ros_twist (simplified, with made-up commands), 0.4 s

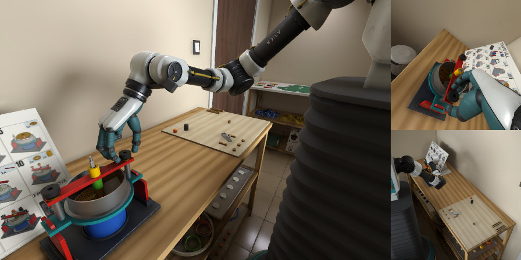R 464 -417 176, -1 -2 -100, 99 15 -1, 37, tips 15 21 124, 24 73 125, 6 73 125, -10 40 66, -21 39 59. Base. Camera 593 5 425, -59 -69 -41, -76 65 2

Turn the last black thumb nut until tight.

twist: {linear: {x: 0.002, y: 0.002, z: -0.001}, angular: {x: 0.00, y: -0.01, z: 1.17}}
gripper: {position: 0.037}
thumb: {thumb_x: 0.000, thumb_y: 0.000, thumb_z: 0.000}
index: {index_x: 0.000, index_y: 0.000, index_z: 0.000}
middle: {middle_x: 0.000, middle_y: 0.000, middle_z: 0.000}
ring: {ring_x: 0.000, ring_y: 0.000, ring_z: 0.000}
little: {little_x: 0.000, little_y: 0.000, little_z: 0.000}
cmd_vel: {linear: {x: 0.000, y: 0.000}, angular: {z: 0.000}}
